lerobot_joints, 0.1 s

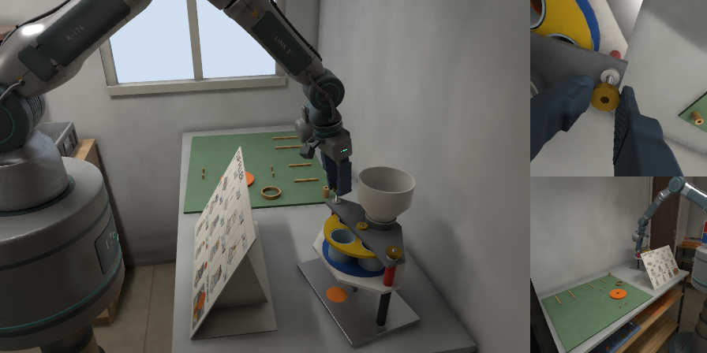R joints -4 48 89 4 31 -13, 695 57 246, 20 5 -98, -24 97 0, 27. Torso joints 371. Base. Camera 416 -740 733, 12 87 -49, 99 -14 -1
{"j1.pos": -4.1, "j2.pos": 48.0, "j3.pos": 89.1, "j4.pos": 4.1, "j5.pos": 30.8, "j6.pos": -13.0, "grip.pos": 30, "t1.pos": 370.8, "forward.pos": 0.0, "left.pos": 0.0, "turn_left.pos": 0.0}

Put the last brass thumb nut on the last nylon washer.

{"j1.pos": -4.1, "j2.pos": 48.2, "j3.pos": 89.7, "j4.pos": 4.2, "j5.pos": 30.1, "j6.pos": -13.1, "grip.pos": 0, "t1.pos": 370.8, "forward.pos": 0.0, "left.pos": 0.0, "turn_left.pos": 0.0}
